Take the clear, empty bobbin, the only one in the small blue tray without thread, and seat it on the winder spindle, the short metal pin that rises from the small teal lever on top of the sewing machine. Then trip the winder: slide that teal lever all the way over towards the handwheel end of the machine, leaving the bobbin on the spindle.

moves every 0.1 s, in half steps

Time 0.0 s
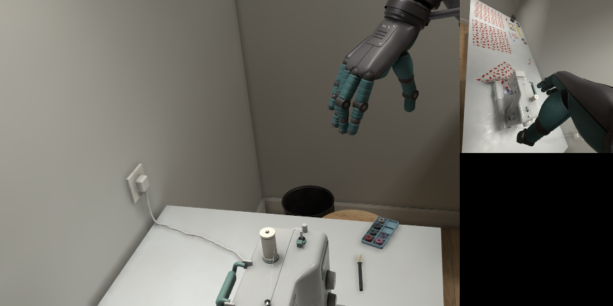C530 R542596419500600500410500456093t515490622i521603619m504605623r487605619l472601598e582564430

R498500499
Rm500499500
Ri498500500m500485501r500493502l500498501
Ri496500500m500461494r500464501l501481507
Ri495500500m501443477r501442485l504457503
Rm502450466r503440464l509440482
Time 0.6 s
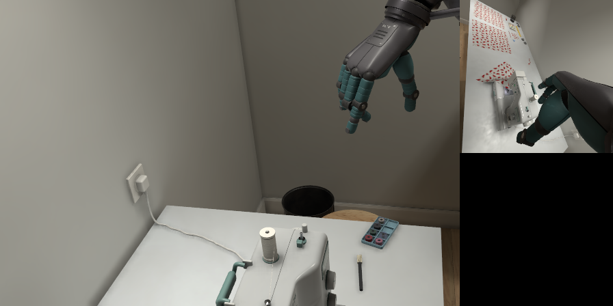C530 R542596419499600500410499456074t515490622i517603619m505555610r487557614l474569605e583564430

Rm502472471r504463462l509453467
Rr503485473
Rm501497494l502495488
Rr500499495l502498494
R499506506500502500500t500504500i500497501r500500497
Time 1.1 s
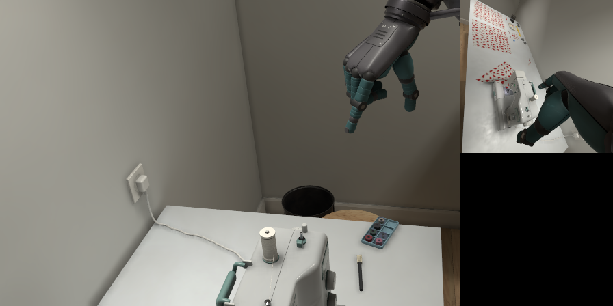C530 R542596419499600500410499456065t515490622i516603619m507536587r491532580l481533573e583564430

R501516519498504499500t500508500i499494502
R504530537497506498500t500510500i499491503
R509544553497508498500t500510499i499490502
R511554569497508498500t500509496i500490497
R514564580497510498500t500511489i500490491
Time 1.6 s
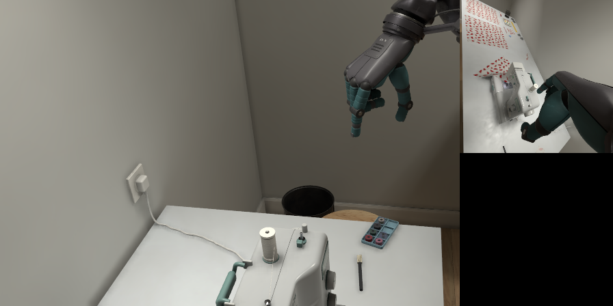C530 R544605430500600497408499461044t515504621i515590621m507536587r491532578l482532571e585573440

R516568585495510497500t500510487i501490486
R517570588495510497500t501510489i502490487
R515568587497510498500t501509493i502490492
R516568585497512498500t501509495i501490497
R518570586497512498500t501510497i500494499
